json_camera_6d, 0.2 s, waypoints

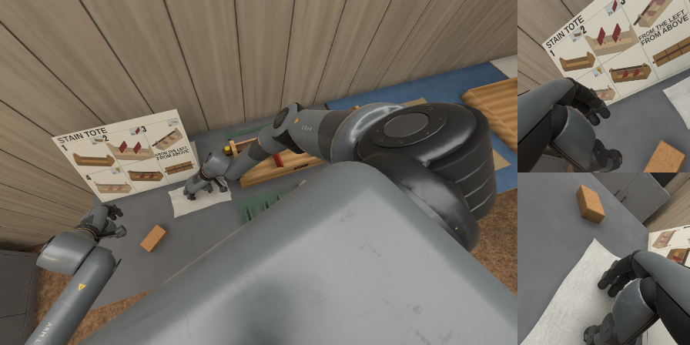R -242 88 882, -2 41 91, -95 28 -14, 54, tips 16 11 123, 27 81 125, 6 81 125, -13 40 67. L -432 159 647, 1 43 90, 53 76 -37, 46, tips 17 -16 123, 26 -78 125, 6 -78 124, -13 -40 66. Base. Head -36 64. Camera 848, 0 -44 -90
{"right": {"position": [-0.242, 0.088, 0.882], "rotation": [0.318, 0.868, -0.381, -0.948, 0.284, -0.143], "gripper": 0.054, "thumb": [0.016, 0.011, 0.123], "index": [0.027, 0.081, 0.125], "middle": [0.006, 0.081, 0.125], "ring": [-0.013, 0.040, 0.067]}, "left": {"position": [-0.432, 0.159, 0.647], "rotation": [0.848, -0.483, 0.219, 0.530, 0.763, -0.370], "gripper": 0.046, "thumb": [0.017, -0.016, 0.123], "index": [0.026, -0.078, 0.125], "middle": [0.006, -0.078, 0.124], "ring": [-0.013, -0.040, 0.066]}, "base": [0.000, 0.000, 0.000], "head": [-0.625, 1.119]}

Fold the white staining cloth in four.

{"right": {"position": [-0.237, 0.089, 0.889], "rotation": [0.317, 0.868, -0.381, -0.948, 0.288, -0.134], "gripper": 0.036, "thumb": [0.017, 0.016, 0.123], "index": [0.027, 0.076, 0.125], "middle": [0.006, 0.076, 0.125], "ring": [-0.013, 0.040, 0.066]}, "left": {"position": [-0.433, 0.158, 0.648], "rotation": [0.848, -0.483, 0.219, 0.530, 0.762, -0.372], "gripper": 0.046, "thumb": [0.017, -0.016, 0.123], "index": [0.026, -0.079, 0.125], "middle": [0.006, -0.078, 0.124], "ring": [-0.014, -0.041, 0.066]}, "base": [0.000, 0.000, 0.000], "head": [-0.624, 1.118]}
